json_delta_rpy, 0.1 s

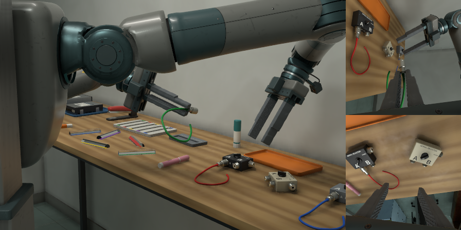R 380 -595 909, -17 49 -86, -96 -28 3, 69. L 411 -393 978, -39 -85 -34, -11 -33 94, 12. Camera -847 -363 1218, 98 0 -20, 0 -100 0

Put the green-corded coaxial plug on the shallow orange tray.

{"right": {"position": {"x": 6.6, "y": 14.0, "z": 10.5}, "rotation": {"roll": 0.2, "pitch": 0.2, "yaw": 2.0}, "grip": 0.47}, "left": {"position": {"x": -0.2, "y": -0.4, "z": -0.1}, "grip": 0.00}}
